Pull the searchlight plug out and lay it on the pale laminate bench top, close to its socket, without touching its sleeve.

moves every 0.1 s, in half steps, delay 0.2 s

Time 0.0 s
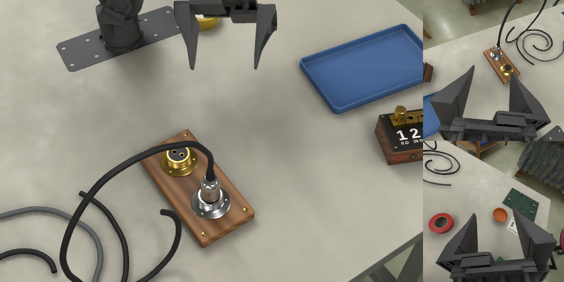C553 R345642305571551451468462413075 L501642382495561421400501507075

hold
L498502498501508492500
L499504496503518478500
L498508490507534457500
L494510485509550439500
L493512481511560429500
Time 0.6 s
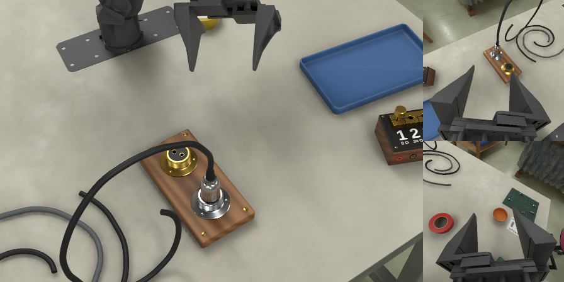C553 R345642305571551451468462413075 L500643382495563422403514518075

L491514478512566425500
L491516476510568423500
L493516477508566422500
L493514477508566424500
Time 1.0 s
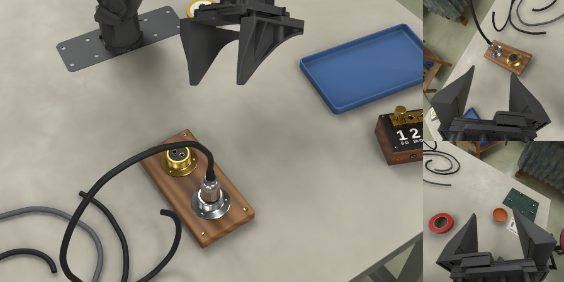C553 R345642305571551451468462413075 L498646378496570429434552555075

L494514475508566424500
L494514475507566426500
L494514475506568424500
L494512475506568424500
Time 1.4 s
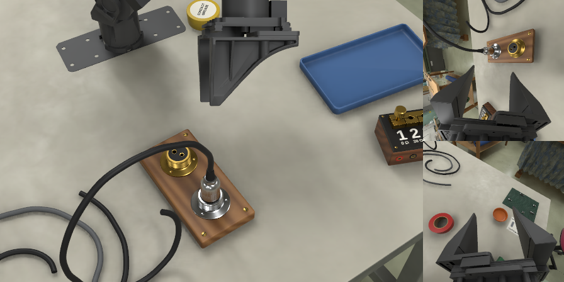C553 R345642305571551451468462413075 L497649374501574433494567574075

L494512473506568424500
L494512475505566426500
L496512475504566424500
L498512475504566422500
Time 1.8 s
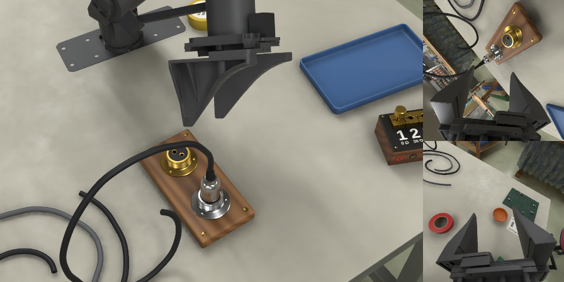C553 R345642305571551451468462413075 L495651369508574434556552565075

L498512475504564422500
L499510480504556434500
L498506486502542450500
L499502492501524470500
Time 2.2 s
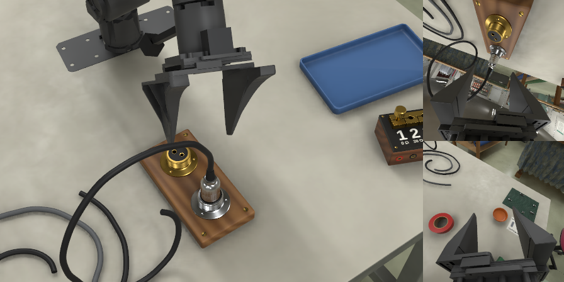C553 R345642305571551451468462413075 L495654365515570430593513534075

L501500496500510486500
hold
hold
L500504498500500500489
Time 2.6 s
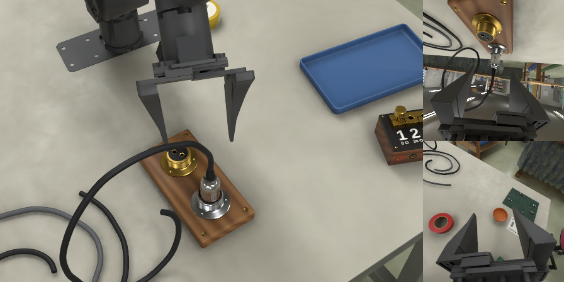C553 R345642305571551451468462413075 L495654364517568429597500523075

L505516483494498497500
L511530465488494496484
L513538453482492497500
L514540451482490497492
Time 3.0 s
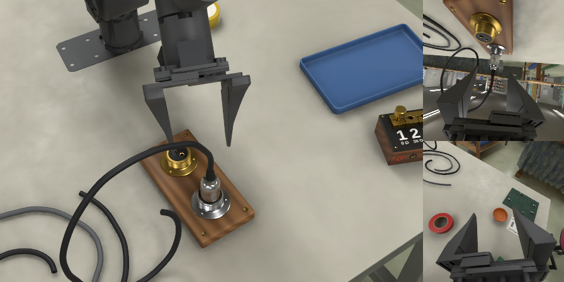C553 R345642305571551451468462413075 L495656361518566427597500524052

L510532461486492498500
L506522473490496498500
L504512484494498499500
hold
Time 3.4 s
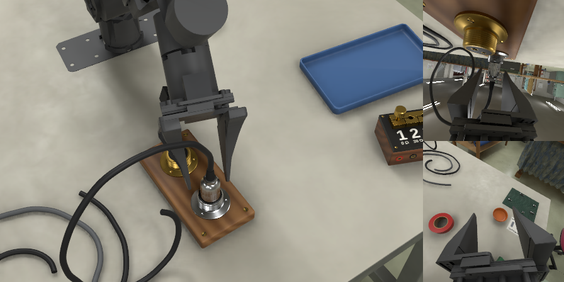C553 R345642305571551451468462413075 L497663353522558422596502529044

hold
hold
L503502496500500500494
L503502492500500500473
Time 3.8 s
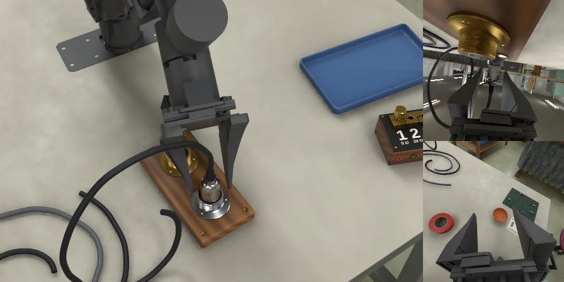C553 R345642305571551451468462413075 L498663352523557421596502529044

L503500492
hold
L503498496498500500500
L503494492496500499492
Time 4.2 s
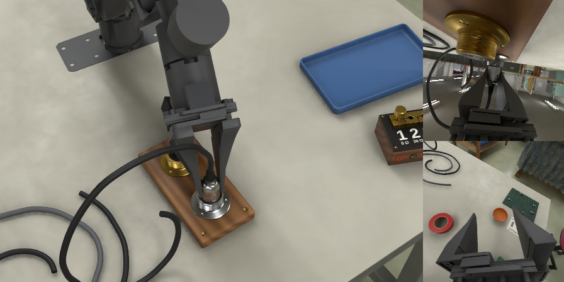C553 R345642305571551451468462413075 L498664352523558422596502529023

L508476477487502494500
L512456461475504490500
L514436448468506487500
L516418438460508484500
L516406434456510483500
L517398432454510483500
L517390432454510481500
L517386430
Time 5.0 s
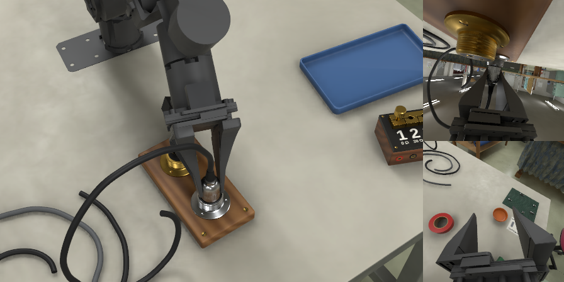C553 R345642305571551451468462413075 L498663351522557421596502528023

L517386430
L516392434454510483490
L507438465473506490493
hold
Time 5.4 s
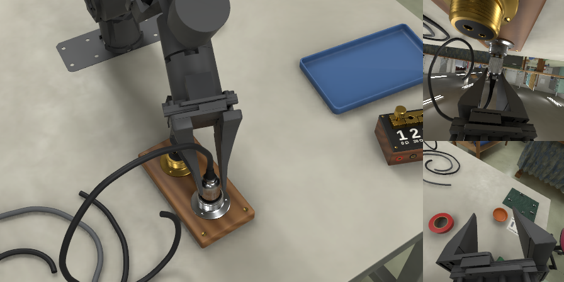C553 R345642305571551451468462413075 L500652345523545414597500525024

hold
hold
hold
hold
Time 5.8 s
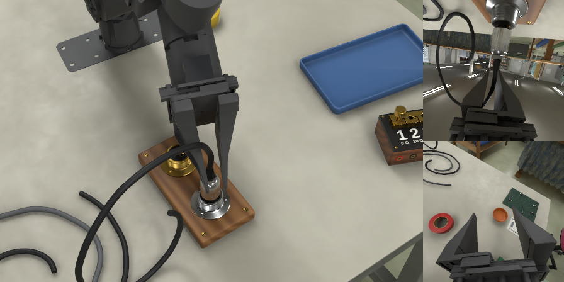C553 R345642305571551451468462413075 L500649343522540411597500524017

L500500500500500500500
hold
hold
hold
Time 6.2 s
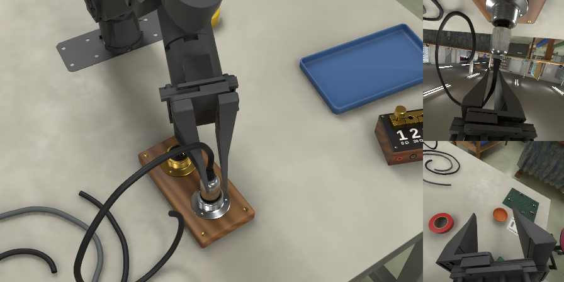C553 R345642305571551451468462413075 L500649344522541411597500524017

L500498498498500500527
hold
hold
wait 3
L500500500500500500500
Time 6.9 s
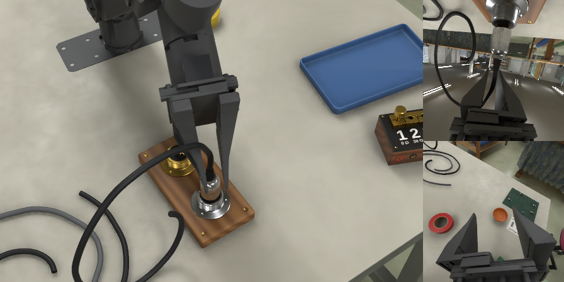C553 R345642305571551451468462413075 L500649344522540411597500524041

L498518510506498503500
L495542521515496506500
L491560531523494510500
L493564535525494510500
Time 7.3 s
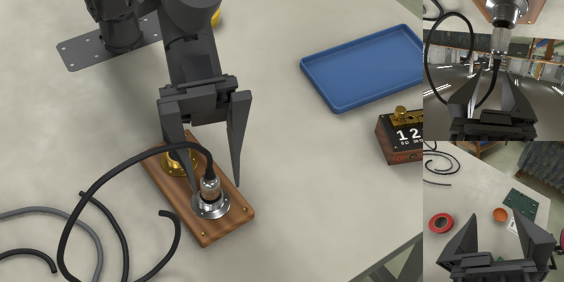C553 R345642305571551451468462413075 L500651345522542412597500525044

L495554530519496509500
L495538521513496506500
L498522512
L501510506504498501500
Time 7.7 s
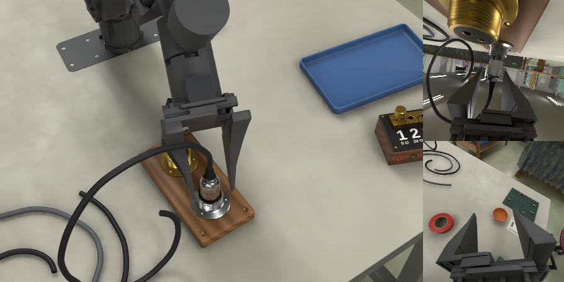C553 R345642305571551451468462413075 L498661350522555420596502528044

hold
L500502502
L500502502500500500494
L499502504502500500500
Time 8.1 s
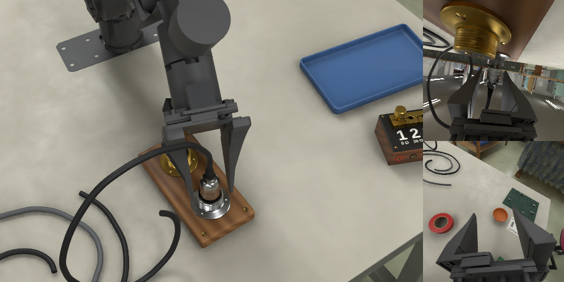C553 R345642305571551451468462413075 L498663351523557421596502529044

L497502506
L499500506502502500500
hold
hold
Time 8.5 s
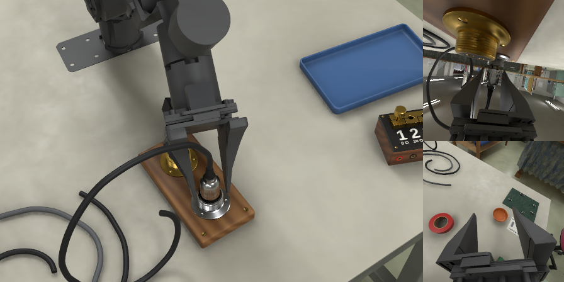C553 R345642305571551451468462413075 L498663352522558421596502529038

L500500500500500500479
hold
hold
hold
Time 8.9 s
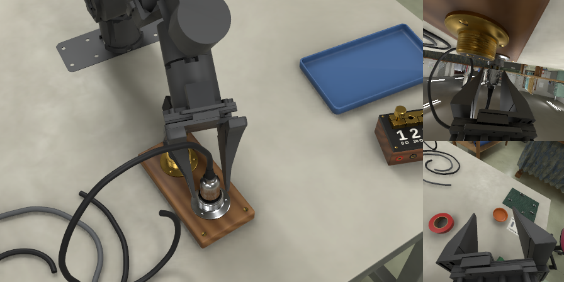C553 R345642305571551451468462413075 L498663352522558421596502528027

L500498498
L504482484490502497492
L509460467479504491500
L509440453470506487500
L513420443462508484500
L516408438460510484500
L514400435456510483500
L514396433
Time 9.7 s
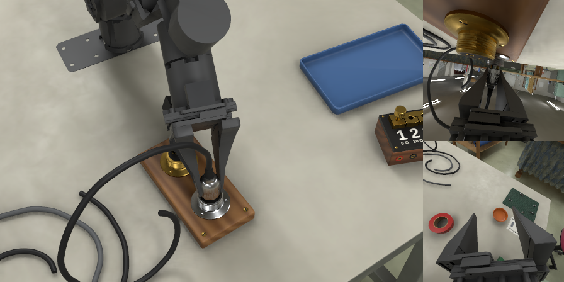C553 R345642305571551451468462413075 L498662351521557420596502527023

L514394433456510483500
L514396435456510483500
L507436465
L503462480
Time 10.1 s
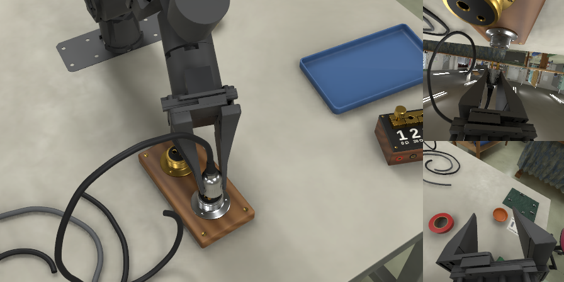C553 R345642305571551451468462413075 L499652345521544413597500524023

L502474486
hold
hold
hold
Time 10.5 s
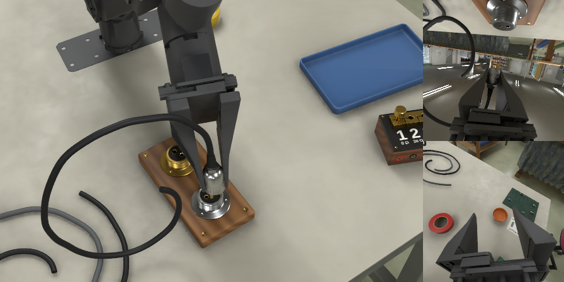C553 R345642305571551451468462413075 L499649344521541411597500523023

hold
L506484503498492510500
L510482516507482521500
L512484528515470537500
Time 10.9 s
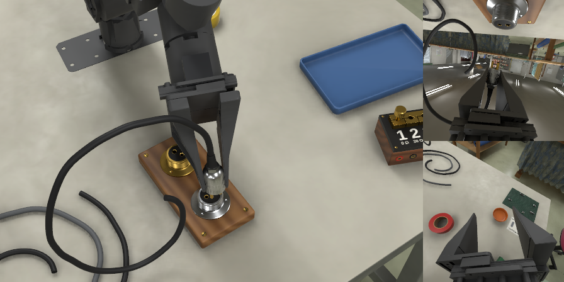C553 R345642305571551451468462413075 L500648344522541412597501524023

L515488537521462548500
L516492541524458552500
L516494541526456555500
L516498541526456555500
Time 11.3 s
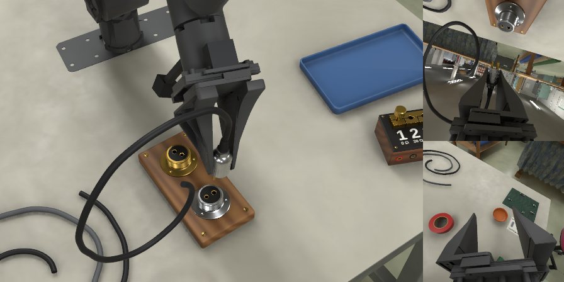C553 R345642305571551451468462413075 L502647351526560424586522547023

L514500539526456555500
L514502539526456555500
L512504538526456555500
L511508536526456555500
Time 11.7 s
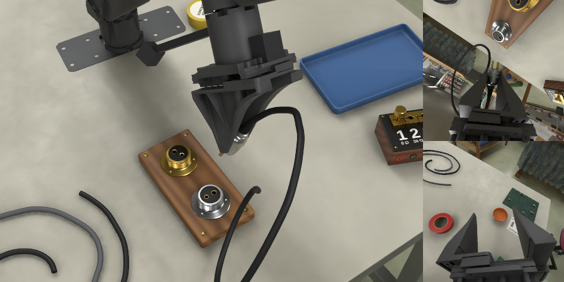C553 R345642305571551451468462413075 L504647359519581445557537574023

L509510534526456555500
L509514534526456555500
L509518534526456555500
L507524531526456555500
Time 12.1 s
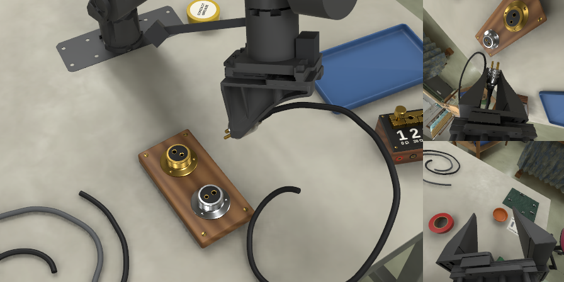C553 R345642305571551451468462413075 L506650367501593464519535592023

L508532529528456555500
L506548527528458555500
L507560523524460552500
L504556515517472535500
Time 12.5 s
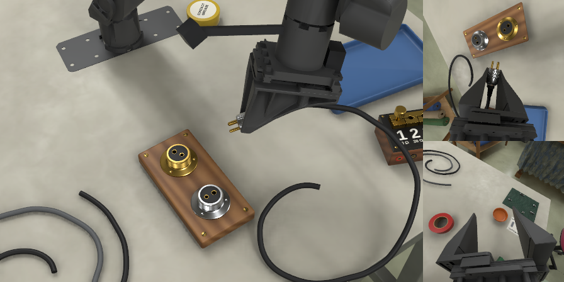C553 R345642305571551451468462413075 L507656373475595479483517597023

L503546507
L502526502
hold
hold
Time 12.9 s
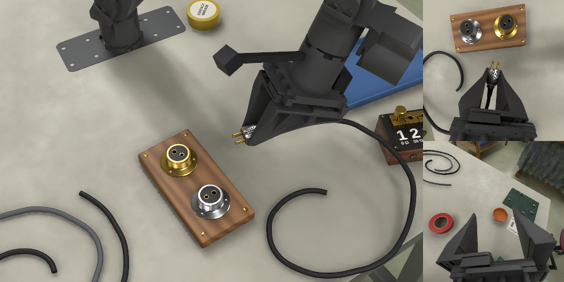C553 R345642305571551451468462413075 L508665375463591483470506595023

hold
L495514493498498502500
L489528490499498504500
L489536490499498504500
L491534493499498504500
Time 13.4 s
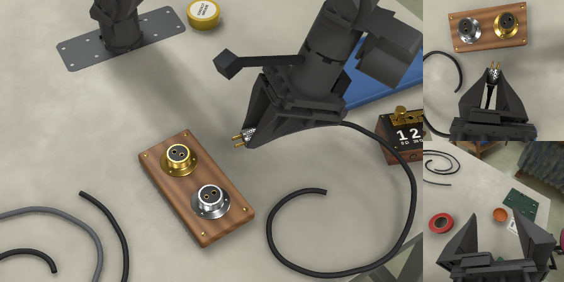C553 R345642305571551451468462413075 L507666375463591482469506595023

L495528495
L496522497
hold
hold
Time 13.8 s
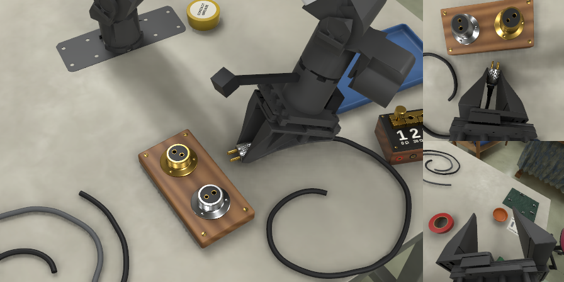C553 R345642305571551451468462413075 L506672374461590482468505595023

hold
L504510503502500498521
hold
L503510507505502497500
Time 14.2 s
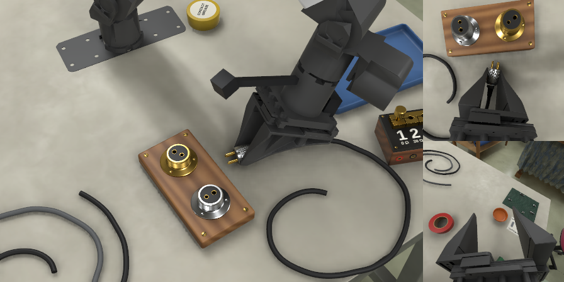C553 R345642305571551451468462413075 L505672373460590481468506595024

hold
L500510514509504497531
L500498516
L495486534516506498500
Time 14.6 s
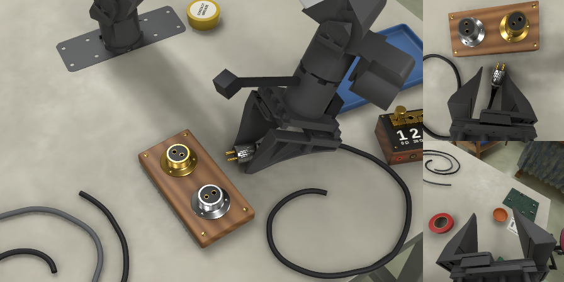C553 R345642305571551451468462413075 L506672371461589476466510594054

L494460540513506496500
L505430533498504488500
L508416538485502481500
L507414544479502479500
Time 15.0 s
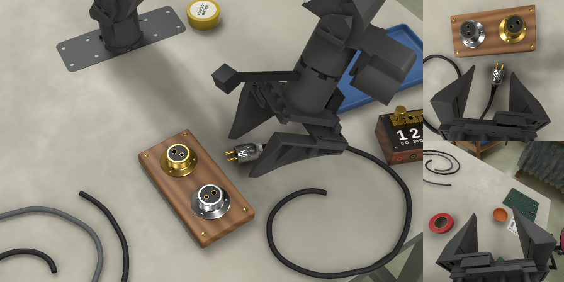C553 R345642305571551451468462413075 L506666373462590477467510594074

L502430543479502481500
L498448536482502485500
L496472524489500492500
L497488510
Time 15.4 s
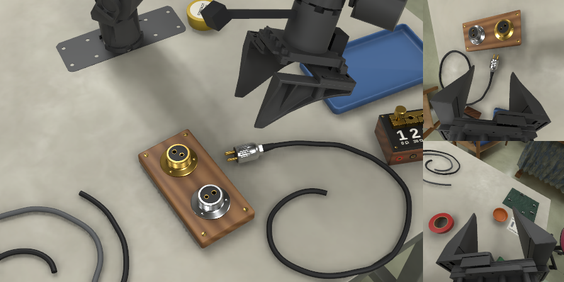C553 R345642305571551451468462413075 L508652380474590466470526592074

hold
hold
hold
hold
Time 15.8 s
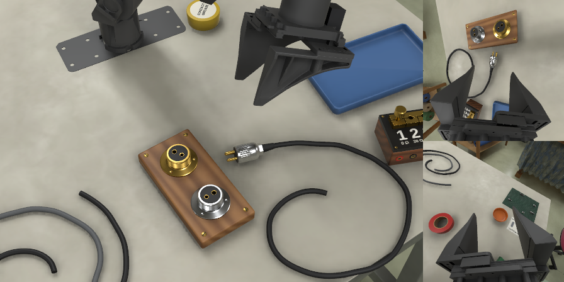C553 R345642305571551451468462413075 L508650382476590463471530591074

hold
hold
hold
hold
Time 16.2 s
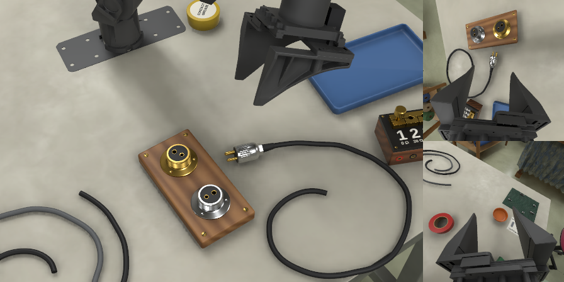C553 R345642305571551451468462413075 L508650382476590463471529591074

hold
hold
hold
hold
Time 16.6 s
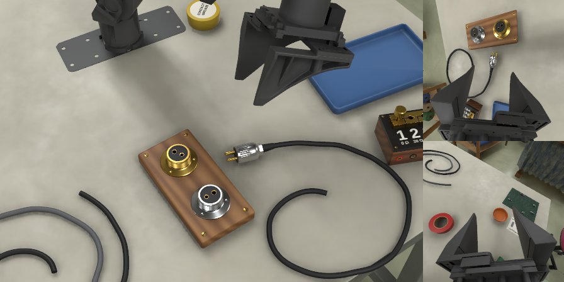C553 R345642305571551451468462413075 L508650382476590463471529591074

done
